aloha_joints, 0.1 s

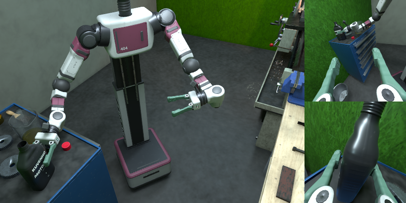R joints 0 42 72 -68 -19 -65, 507 -561 1067, 86 -50 -11, -50 -87 0, 73. L joints 44 13 35 -88 103 76, 487 44 1095, -26 -95 -17, -97 26 0, 88. Torso joints 888. Camera 1186 -319 1789, -72 27 -64, 40 92 -5
[0.776, 0.235, 0.613, -1.540, 1.795, 1.329, 0.88, -0.005, 0.742, 1.251, -1.192, -0.327, -1.131, 0.73, 0.888]

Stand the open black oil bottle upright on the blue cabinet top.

[0.776, 0.235, 0.613, -1.540, 1.795, 1.329, 0.88, -0.004, 0.743, 1.251, -1.191, -0.326, -1.131, 0.88, 0.888]
